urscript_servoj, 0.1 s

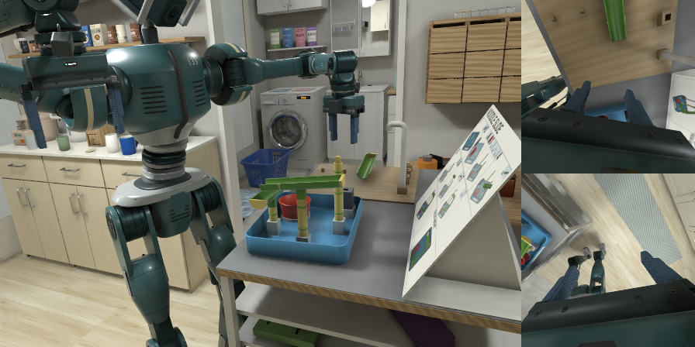R joints 135 65 -111 114 -65 102 -132, 368 -299 318, 0 0 -100, 0 -100 0, 110. L joints 96 89 -93 121 -89 92 -57, 338 397 165, 0 0 -100, 100 1 0, 60. Torso joints 465. Base. Camera 1027 -459 423, -75 59 -31, 64 77 -8
servoj([2.3531, 1.1428, -1.9305, 1.9885, -1.1386, 1.7728, -2.3078]) # right
rq_move(0) # right
servoj([1.6734, 1.5608, -1.6273, 2.1179, -1.5458, 1.6105, -1.0009]) # left
rq_move(116) # left
set_torso([0.465])
set_base([0.000, 0.000, 0.0000])

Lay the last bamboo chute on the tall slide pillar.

servoj([1.6244, 1.6537, -1.6370, 2.0326, -1.5856, 1.5689, -1.0309]) # left
